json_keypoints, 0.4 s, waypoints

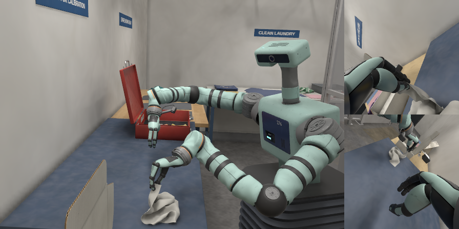R 577 -148 122, 0 0 -100, 39 92 0, 32, tips 12 17 104, 18 62 105, 3 62 106. L 643 171 92, 43 21 -88, -79 -38 -48, 0, tips 11 -34 105, 19 -39 105, 5 -40 106. Base. Camera 824 1037 528, -25 -94 -23, -97 25 4
{"right": {"points": [577.2, -147.8, 241.5, 566.9, -172.1, 121.6, 587.1, -123.8, 121.5], "thumb": [12.4, 16.6, 104.5], "index": [17.6, 61.6, 105.4], "middle": [3.1, 61.6, 105.5]}, "left": {"points": [591.5, 145.4, 197.1, 635.3, 167.2, 87.1, 651.1, 174.9, 96.7], "thumb": [11.2, -33.8, 105.1], "index": [18.8, -39.2, 104.5], "middle": [5.2, -40.3, 106.1]}, "base": [0.0, 0.0, 0.000]}

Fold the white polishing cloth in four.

{"right": {"points": [584.8, -112.8, 236.7, 575.3, -137.5, 116.8, 592.6, -88.3, 116.7], "thumb": [12.2, 16.1, 104.4], "index": [17.6, 62.4, 105.4], "middle": [3.1, 61.6, 105.6]}, "left": {"points": [609.2, 167.7, 204.2, 645.8, 176.9, 89.9, 664.2, 181.3, 98.0], "thumb": [14.3, -53.6, 96.6], "index": [16.2, -29.0, 99.3], "middle": [4.0, -32.3, 102.0]}, "base": [-0.1, 0.0, 0.001]}
